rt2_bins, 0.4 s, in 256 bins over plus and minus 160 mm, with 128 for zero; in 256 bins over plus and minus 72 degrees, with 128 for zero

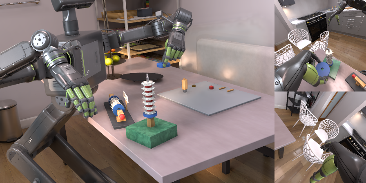R 299 -463 267, 0 0 -100, 94 -35 -1, 96, tips 15 -12 123, 21 106 124, 4 106 125, -13 107 122, -28 104 102. L 420 33 286, -41 -15 -90, -36 93 1, 33, tips 15 -12 124, 15 -75 126, 6 -45 62, -10 -43 56, -22 -41 51. Base. Camera 816 -1284 604, -35 89 -30, 93 35 -8

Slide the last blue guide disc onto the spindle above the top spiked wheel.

0 128 128 128 128 128 128 0 128 128 128 128 128 128 128 128 128 128 128 128 128 128 128 130 68 136 128 128 134 208 128 128 128 128 128 128 128 128 128 128 128 128 128 128 128 128 128 128
